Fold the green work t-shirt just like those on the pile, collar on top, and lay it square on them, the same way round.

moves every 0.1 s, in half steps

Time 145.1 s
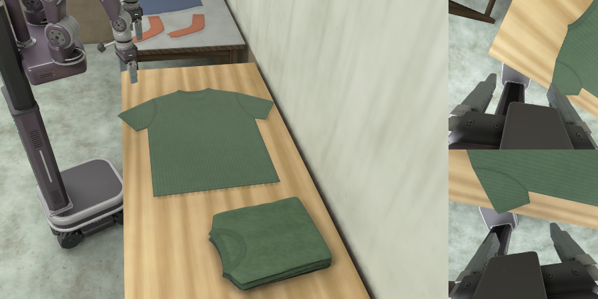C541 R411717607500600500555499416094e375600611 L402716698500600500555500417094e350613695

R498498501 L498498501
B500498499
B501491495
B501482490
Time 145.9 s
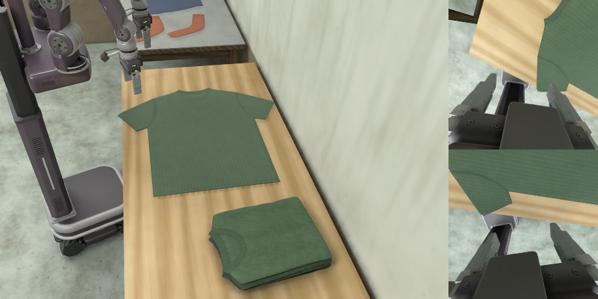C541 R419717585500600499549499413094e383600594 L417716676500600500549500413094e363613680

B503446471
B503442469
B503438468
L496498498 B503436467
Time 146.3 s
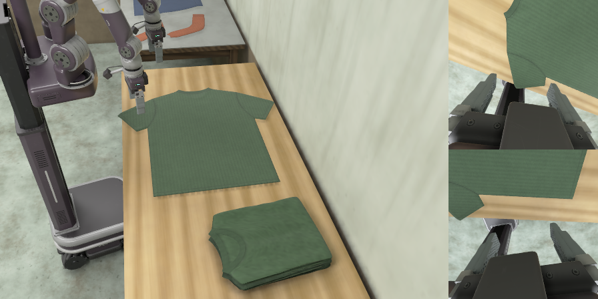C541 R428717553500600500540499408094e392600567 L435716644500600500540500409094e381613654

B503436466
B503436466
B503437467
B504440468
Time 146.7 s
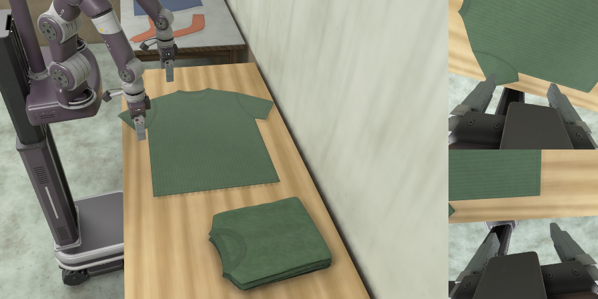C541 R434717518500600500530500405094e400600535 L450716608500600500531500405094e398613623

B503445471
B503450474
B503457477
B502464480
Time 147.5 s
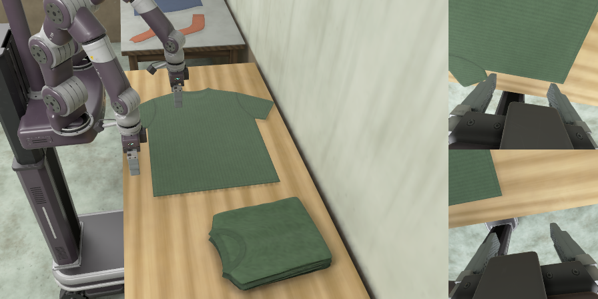C541 R437717481500600500520500402094e405600500 L462716569500600500520500402094e413613587

hold
hold
hold
hold
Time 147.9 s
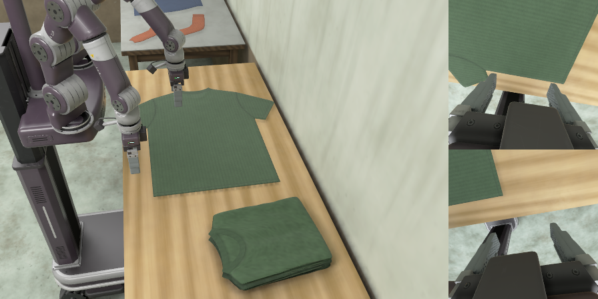C541 R436717483500600500520500402094e405600499 L462716570500600500520500402094e413613587

hold
R497498500
hold
hold
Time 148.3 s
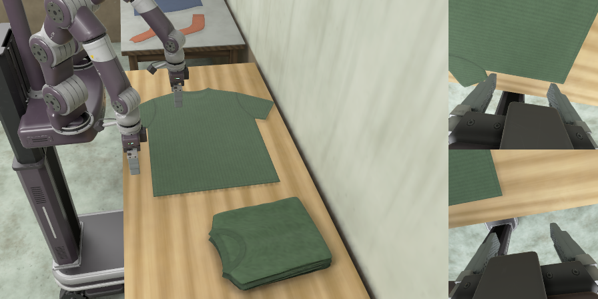C541 R436717482500600500520500402094e405600499 L462716570500600500520500402094e413613587

hold
E505500
E524498
E554495
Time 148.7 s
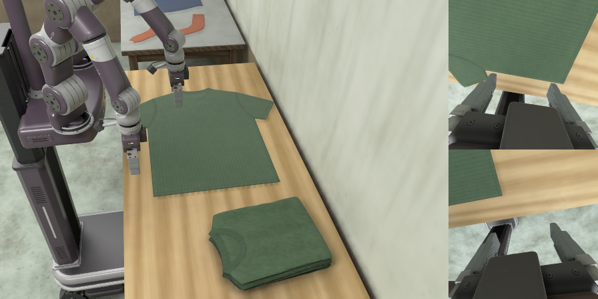C541 R436717482500600500520500402094e405600499 L462716570500600500520500402094e413613587

E588491
E616488
E632487
E635487
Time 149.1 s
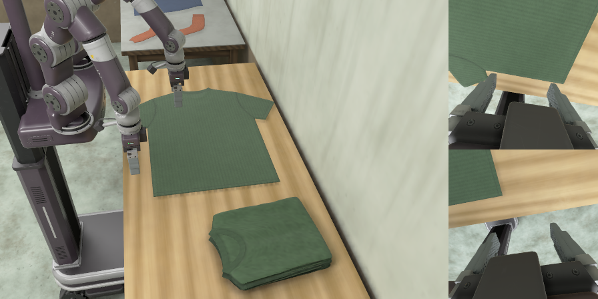C541 R436717482500600500520500402094e405600499 L462716570500600500520500402094e413613587

E624488
E600490
E565493
hold
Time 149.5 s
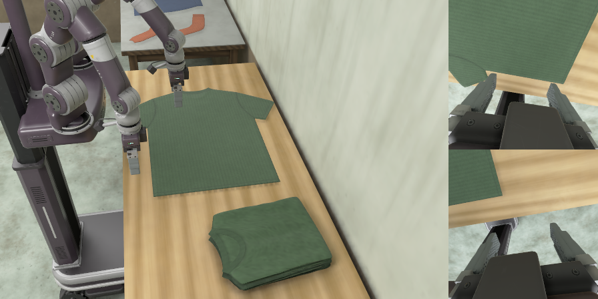C541 R436717482500600500520500402094e405600499 L462716570500600500520500402094e413613587

hold
hold
hold
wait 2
R498502504500498500500 L494502503500496500500
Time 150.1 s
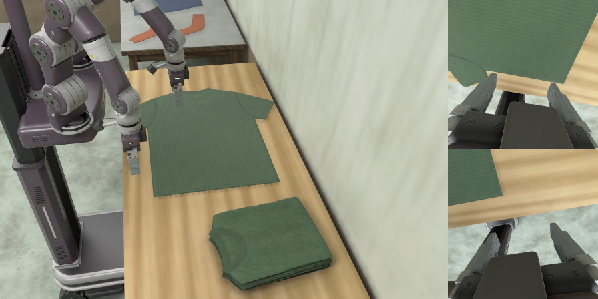C541 R436717482500600500520500402094e405600499 L462716570500600500521500402094e413613587

R499504506500494500500 L491506507500492500500
R501508506500492500500 L487508513500490500500
R501512508500490500496 L483510514500486500496
R501514510500486500500 L480514516500482500500
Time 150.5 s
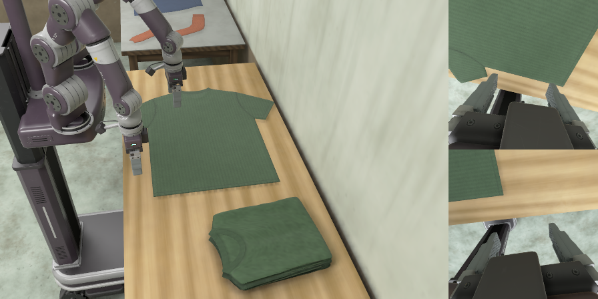C541 R437720483500600500527500404090e407601499 L459718572500600500530500405090e413613587

R501516512500484500500 L478516520500478500500
R503518514500482498500 L476520522500476498500
R505520514500480498495 L472522523500474500495
R504524516500478500500 L469524527500470500500
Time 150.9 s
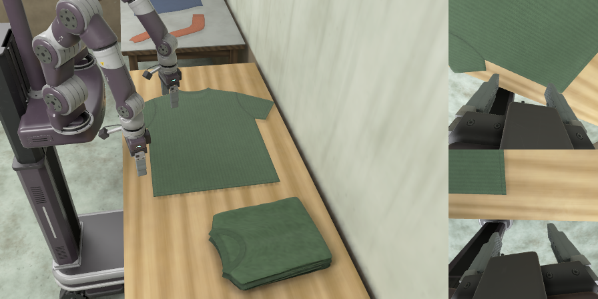C541 R438725486500600500541500409085e412603498 L454723577500600500548500412085e412613589

R504526516500476500497 L467526529500466500500
R504528516500476500500 L467528529500466500500
R506526517500476498497 L467528529500468500495
R504526518500476498500 L465528529500468500500
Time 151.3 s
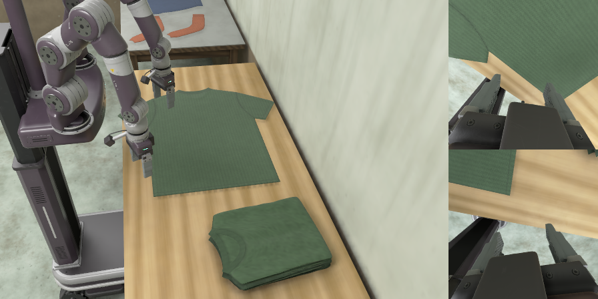C541 R440731490500600500557500418079e419607498 L447730583500600500569500428080e412613592

R504526518500476500497 L465526527500466500497
R504526516500476500500 L465528529500466500500
R504526516500476498497 L467528529500468500500
R506528517500474498500 L467528529502468500500
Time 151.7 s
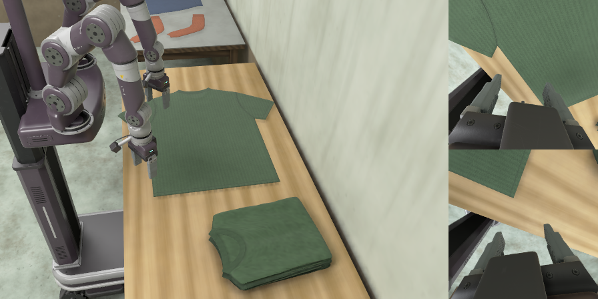C541 R442738494500600500572500431073e425612499 L440737590500600500586500448077e414615594

R506528519500476500500 L467526529502468500495
R506526517500476500500 L467526529500466498500
R504526516500476500495 L467528529500466498497
R504526516500476498500e515526509 L465528529500468500500e509510509
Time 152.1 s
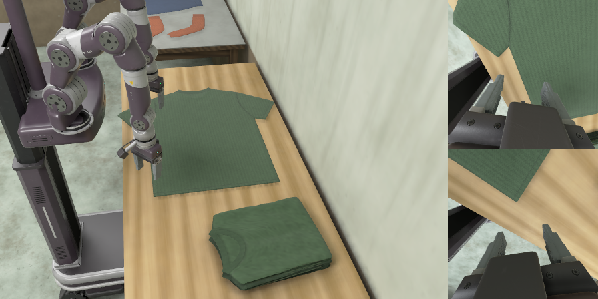C541 R444744497500600500584500445068e432618500 L434743596501600500596499472069e416619597

R504526516500476498497 L465528527500468500500
R504526516500476500500 L467528527500466500500
R504528516500474500497 L467526529500466500495
R506528517500476498500 L467528529500468500500
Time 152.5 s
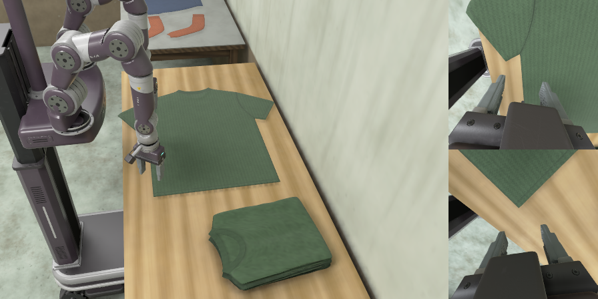C541 R446751501500600500593500463062e436624503 L426750602500600500600500498064e418623602

R506526517500476498497 L465528527500468500497
R504526516500476500500 L465528527500466500500
R504528516500476500497 L465528527500466500500
R504528516500476500500 L467528527500468500500
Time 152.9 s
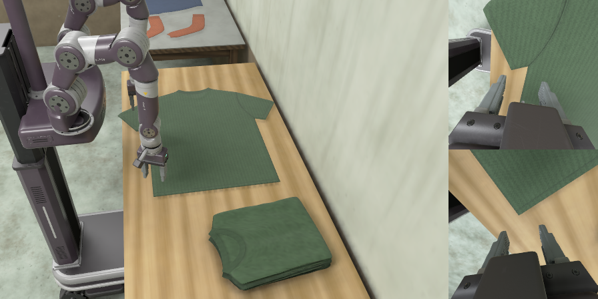C541 R447757505500600500598500481056e439630505 L419757608500600500597500524061e421629608

R504528516500476500497 L467528527502468500495
R504526516500476498500 L467526527502466500500
R506526517500476498500 L467526527500468500500
R507524515500478498500 L470526525500470500500
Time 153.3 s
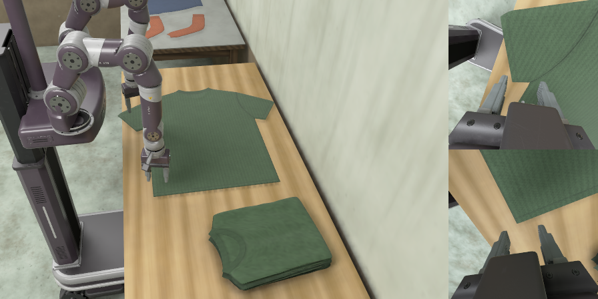C541 R449763508500600500600500497053e441637509 L413763614500600500589500545056e423637617

R505522514500478500496 L472524523502472500496
R503520512500480500500 L474522520502474500500
R501518510500484500500 L478518518500478500500
R501516508500488498500 L481514514500482500500
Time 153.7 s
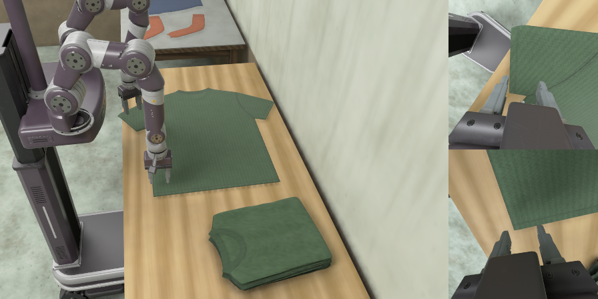C541 R450769511500600500599500514049e442642511 L407768619500600500578501563052e423643625

R501512506500488498500 L485512513502484498500
R502508504500490500500 L487508509502488498500
R500506504500494500497 L489506507500492500497
R500502502500498500497 L496504504500496500497
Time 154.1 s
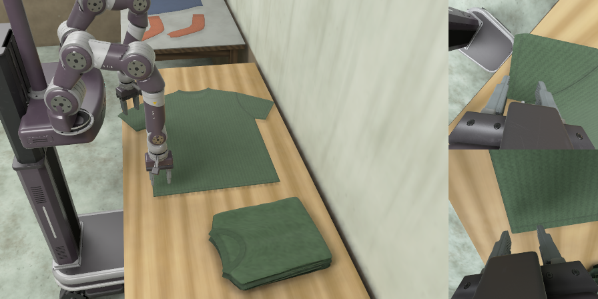C541 R451771512500600500598500520049e442644512 L405771621500600500572500569049e422646629

R500500500500500500497
R498498500500500500497
R498498500500500500497
hold
L498498500
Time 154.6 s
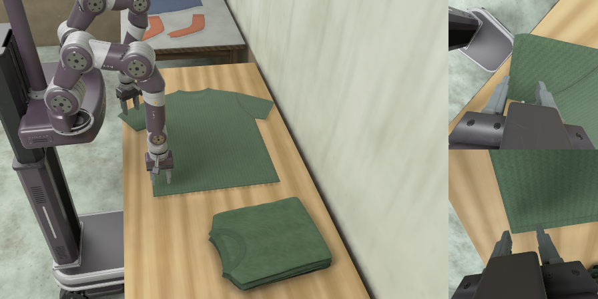C541 R451771512500600500598500520046e442644513 L405771621500600500572500569049e422647629

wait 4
R496498498 L498498500
Re462504496
Re464504499
R498498500
Re464504499 L498498500
hold
hold
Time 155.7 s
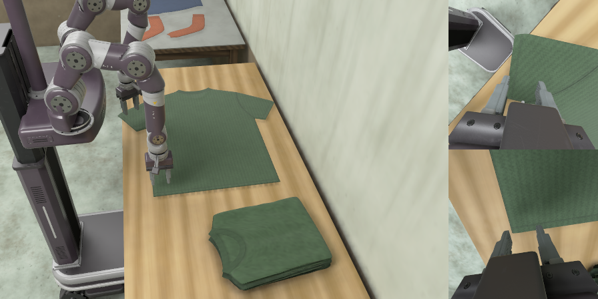C541 R451770512500600500598500520046e442644512 L405770621500600500572500569049e422646629

R498508500 L498508500
R498518500 L498518500
R500524500500500498500 L500526500
R500528500 L502530502
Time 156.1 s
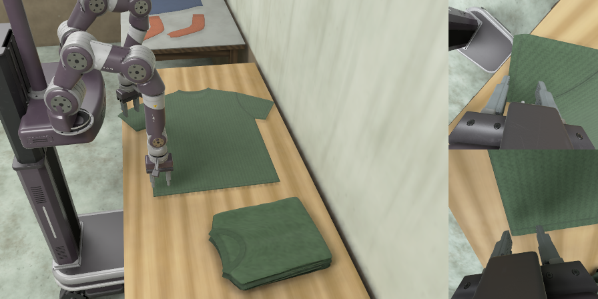C541 R451774512500600500598500520046e442648512 L405774621500600500572500569049e423651630

R500530500 L500530502
R498528498 L500530500
R498524498 L500526500
R500520500 L500520500500500500500
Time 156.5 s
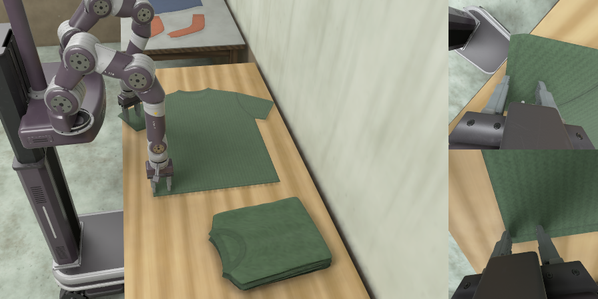C541 R451781512500600500598500520046e441655512 L406781621500600500572500569049e424658630

R498512500 L498512500
R498506500 L498506500
R500504500 L498504500
R498504500 L498504500
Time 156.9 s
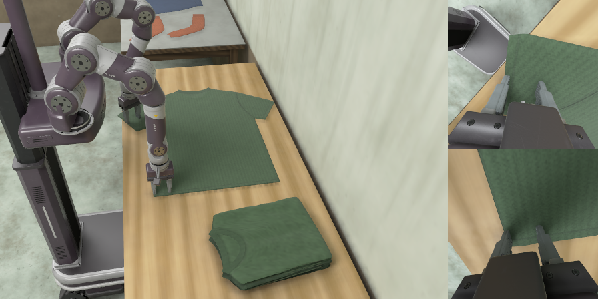C541 R451783512500600500598500520046e441657512 L406783621500600500572500569049e425660631

hold
hold
hold
hold
R500504500500500500496 L500506502500500500496
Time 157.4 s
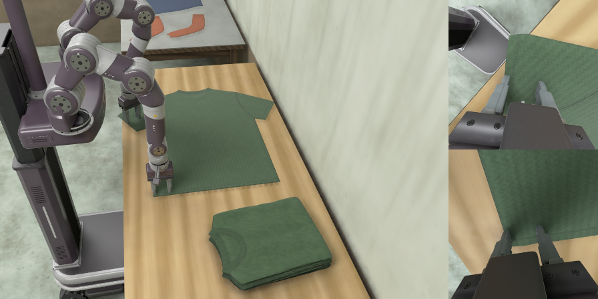C541 R451783512501600500598499520046e441657512 L406783622500600500572500569047e425660631

R502504500500500500490 L502506504500500500490
R504504500 L504506504
R504504502500500502496 L504506504500498500494
R506504503 L505506507
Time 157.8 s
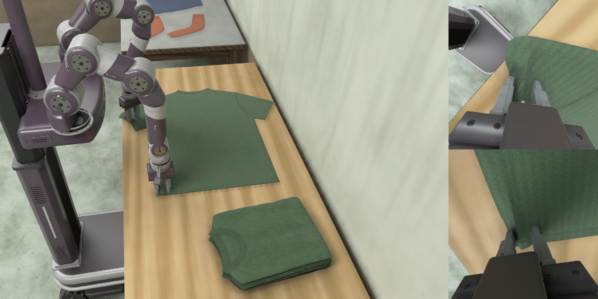C541 R452783512500600500598500520032e442657513 L406783622500600500572500570033e424660632

R504504500500500500495 L505506507500500500495
R506504501 L507506507
R504504502500500500496 L506506505500500500495
R504504502 L506506505
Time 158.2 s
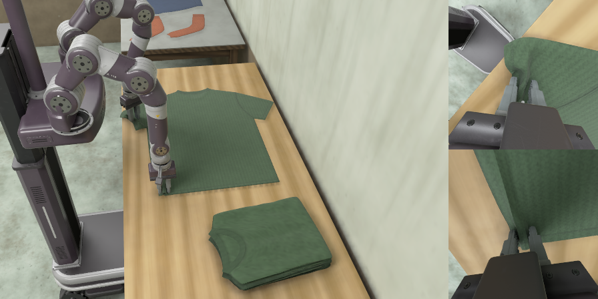C541 R453783512501600500598499520023e443657513 L407783623499600499572501570024e424659632

R504504500500500502495 L506506505500500500494
R506504501 L505506507
R504504502500500500495 L505506507502500498495
R506504503 L506506505
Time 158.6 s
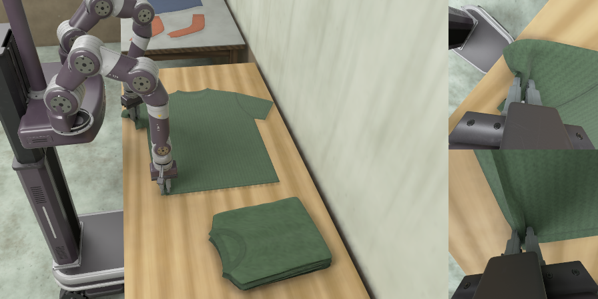C541 R454783513500600500598500520013e444657513 L408783624500600500572500570013e424659633

R504504500500500500493 L506506505500500500493
R508504503500500500493 L507506507500500500494
R508504503 L507506509
L507506507
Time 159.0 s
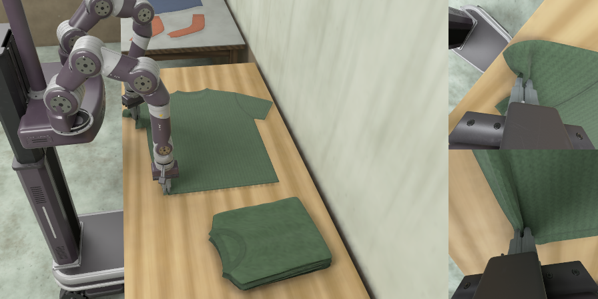C541 R456783513500600500598500520004e445657513 L409783625500600500572501570006e424659633

hold
hold
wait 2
R500498500 L500496500500504500500
R500494500 L498484500500506500500
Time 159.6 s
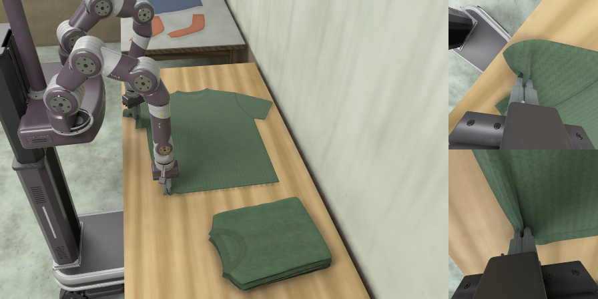C541 R456783513500600500598500520004e445657513 L409783625499600500573501569005e424658633

R500490498500500502500 L500474500500508500500
R500486498 L502466500500512500500
R500484500500500504500 L510458501500516500500
R504482500500500504500 L518454502500520500500
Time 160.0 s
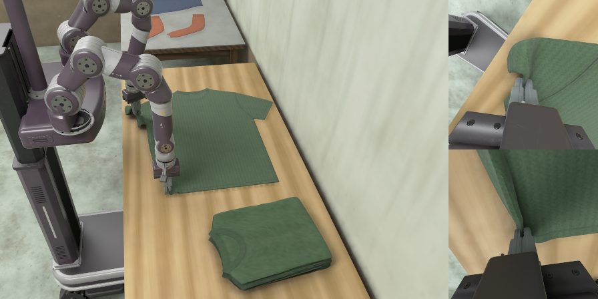C541 R456780513499600499598502520004e447654513 L411775625499600500578501562005e423650632

R508482501500500504500 L528452505500522500500
R510482501500500504500 L533454507500520502500
R512482503499500506500 L541456508500520502500
R514484503499500506500 L547458508498522502500
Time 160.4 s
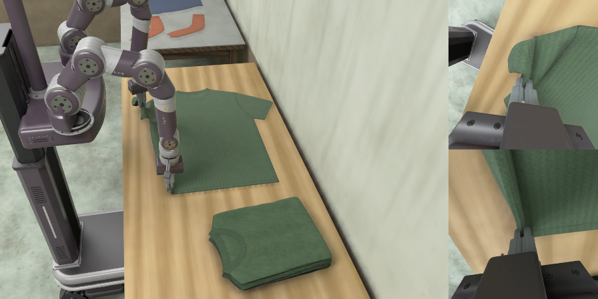C541 R459776513495600499598505520004e448651514 L418765627499600500587501549005e421638628

R516486503500500504500 L553462511498522500500
R518488504500500504500 L559468512498522500500
R520488504500500504500 L563474512500520502500
R520490504500500504500 L565478514500520502500
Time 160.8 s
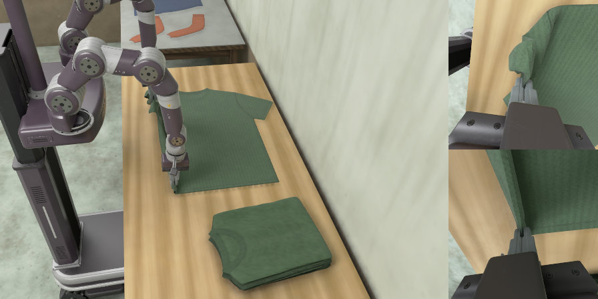C541 R463774514492600499598508520004e449649515 L430758629498600499594502535005e421632625

R522492504500500504500 L569484514500522500500
R522492506500500504500 L569490512500522500500
R522494506498500504500 L571496513498520500500
R522498504498500504500 L569500514498520500500
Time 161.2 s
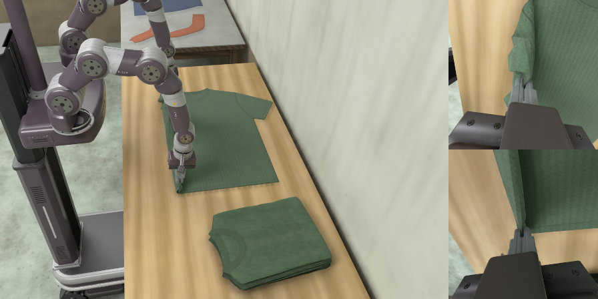C541 R468772515488599497597512520004e451650516 L447755632496600499598504517005e425634624

R522500504500500504500 L569506514500522500500
R520502504499500506500 L567512512500522498500
R520504502 L563520512498520498500
R518506504500500504500 L559524512498520500500
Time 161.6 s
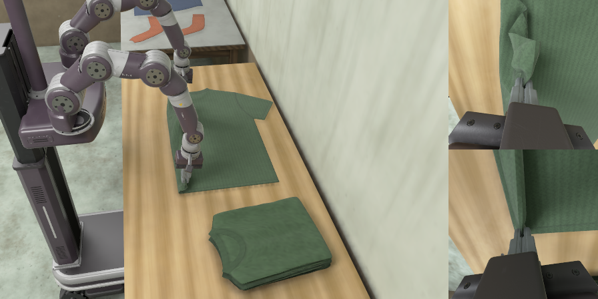C541 R473773516484599497597516520004e453653516 L463758636496600499600504501005e431641625

R516508503500500504500 L553530511500522500500
R514510503500500504500 L549534509500522498500
R512510503500500504500 L543538508500520498500
R510512501500500504500 L535542507500520500500
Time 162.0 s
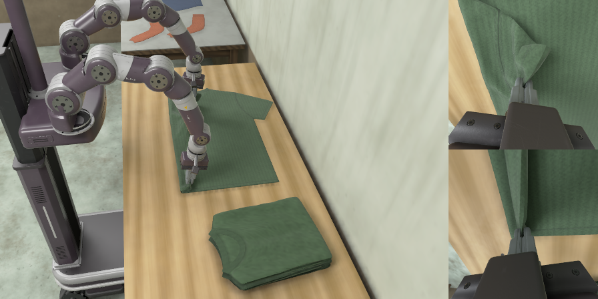C541 R477775517481598496596520520004e455657517 L474766638495600499599505485005e436654625

R508514501500500504500 L528544507498522500500
R506514501498500504500 L520544504498520498500
R504512500 L512538503500516498500
R500510500500500502500 L506532501500514498500
